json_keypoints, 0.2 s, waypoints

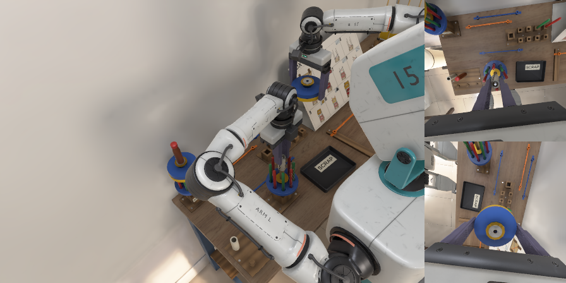R 520 -215 1036, 0 1 -100, 100 8 0, 109. L 390 36 996, 0 0 -100, 11 -99 0, 24. Base. Camera -44 459 1806, 60 -28 -75, -59 -79 -17
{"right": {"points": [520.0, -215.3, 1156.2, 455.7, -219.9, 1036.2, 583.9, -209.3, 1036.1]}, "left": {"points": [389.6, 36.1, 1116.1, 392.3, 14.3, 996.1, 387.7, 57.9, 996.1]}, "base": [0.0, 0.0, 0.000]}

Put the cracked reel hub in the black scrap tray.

{"right": {"points": [520.4, -214.6, 1156.4, 461.0, -218.9, 1036.6, 579.3, -209.1, 1036.3]}, "left": {"points": [388.5, 34.4, 1181.4, 389.7, 24.6, 1061.4, 387.6, 44.5, 1061.4]}, "base": [-0.6, 0.0, 0.000]}
